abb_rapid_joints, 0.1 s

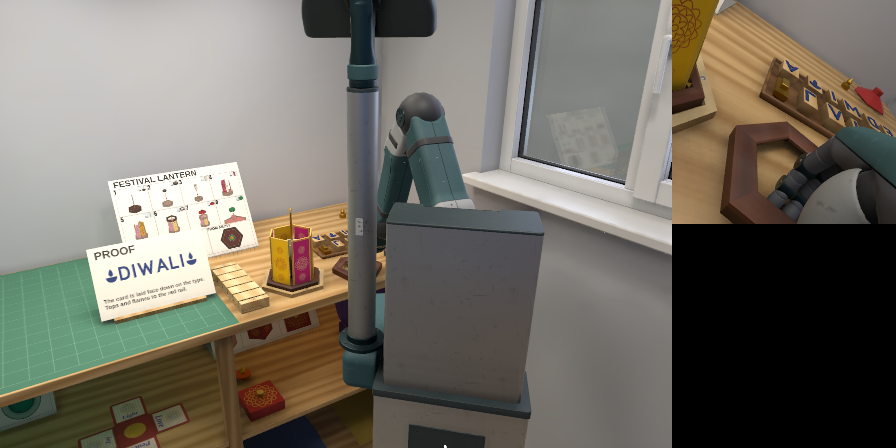R joints -33 29 129 -17 9, 464 281 17, -1 11 -99, 90 43 4, 20, tips 16 28 124, 21 63 125, 4 63 126. Torso joints 568. Base. Camera -910 1 729, 90 23 -37, 24 -97 -1
MoveAbsJ [-32.5,28.8,128.8,-17.3,9.1], vmax, fine, tool0;
g_MoveTo 20.4;
Set_thumb [15.7,27.8,124.4];
Set_index [21.4,63.2,125.2];
Set_middle [4.4,63.2,125.5];
Set_torso [568.0];
Set_base [0.0,0.0,0.0];

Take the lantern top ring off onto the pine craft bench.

MoveAbsJ [-32.5,28.9,128.8,-17.5,9.1], vmax, fine, tool0;
g_MoveTo 26.7;
Set_thumb [15.7,23.8,124.4];
Set_index [21.4,67.2,125.2];
Set_middle [4.4,68.2,125.5];
